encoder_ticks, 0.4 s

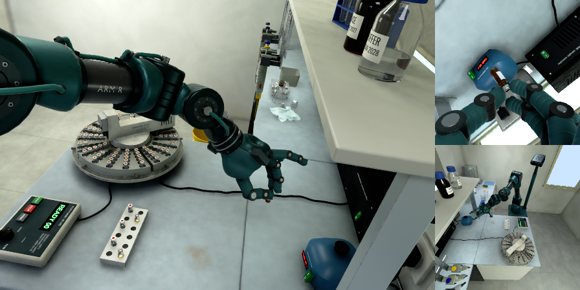R joints 27 23 96 37 26 -15, 501 -455 1076, 12 -67 -74, 74 -43 51, 1, tips 0 -12 144, 35 82 143, 12 10 147, -12 5 145, -35 82 143. Camera -47 -367 1525, 83 5 -55, 13 -99 11
2360,2313,3137,2465,2347,1873,1,0,-12,144,35,82,143,12,10,147,-12,5,145,-35,82,143

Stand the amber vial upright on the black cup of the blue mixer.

2473,2372,3067,2431,2336,1858,0,0,-8,142,35,82,143,12,3,144,-12,4,145,-35,82,143
